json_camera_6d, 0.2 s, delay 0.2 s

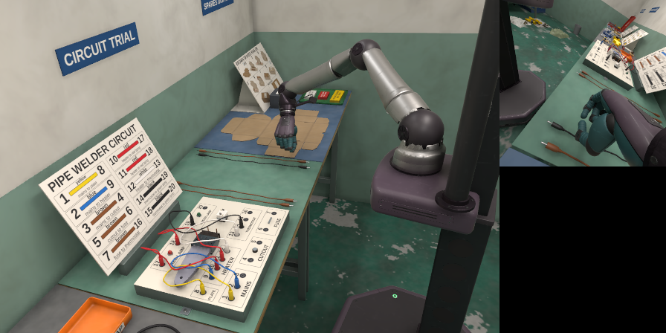R 170 -60 1551, 23 88 43, -35 48 -80, 0, tips 18 37 107, 19 56 108, 6 43 75, -10 40 66, -21 39 60. Base. Camera 1591, -7 -86 -50
{"arm": {"position": [0.170, -0.060, 1.551], "rotation": [0.909, -0.034, -0.416, -0.349, 0.482, -0.804], "gripper": 0.000, "thumb": [0.018, 0.037, 0.107], "index": [0.019, 0.056, 0.108], "middle": [0.006, 0.043, 0.075], "ring": [-0.010, 0.040, 0.066], "little": [-0.021, 0.039, 0.060]}, "base": [0.000, 0.000, 0.000]}

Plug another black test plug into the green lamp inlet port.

{"arm": {"position": [0.178, -0.030, 1.575], "rotation": [0.909, -0.030, -0.416, -0.351, 0.487, -0.800], "gripper": 0.000, "thumb": [0.018, 0.037, 0.107], "index": [0.019, 0.056, 0.108], "middle": [0.006, 0.043, 0.075], "ring": [-0.010, 0.040, 0.066], "little": [-0.021, 0.039, 0.060]}, "base": [0.000, 0.000, 0.000]}
